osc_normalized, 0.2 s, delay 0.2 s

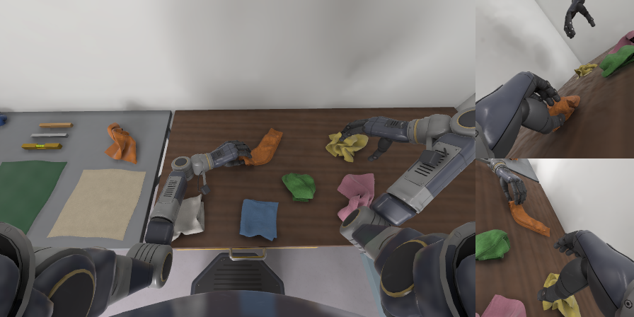R 453 -370 984, 10 11 -99, 68 72 15, 85, tips 15 -3 124, 21 97 125, 4 97 125, -13 97 122, -28 96 106. L 507 -31 834, 29 -69 -66, -26 61 -75, 23, tips 15 -28 125, 21 -66 126, 4 -65 125, -13 -66 122, -27 -67 109. Base. Head 0 57. Camera 103 -1 1469, 54 0 -84, 0 -100 0

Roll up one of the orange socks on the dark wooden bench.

[0.000, 0.000, 0.000, 0.000, 0.000, 0.000, -0.77, 0.000, 0.000, 0.000, 0.000, 0.000, 0.000, 0.000, 0.000, 0.000, 0.000, 0.000, 0.000, 0.000, 0.000, 0.000, -0.009, 0.025, 0.004, 0.020, 0.013, 0.000, 0.17, 0.000, 0.035, 0.000, 0.000, -0.025, 0.000, 0.000, -0.028, 0.000, 0.000, -0.028, 0.000, 0.000, -0.028, 0.000, 0.000, 0.000, 0.000, 0.000, 0.000]
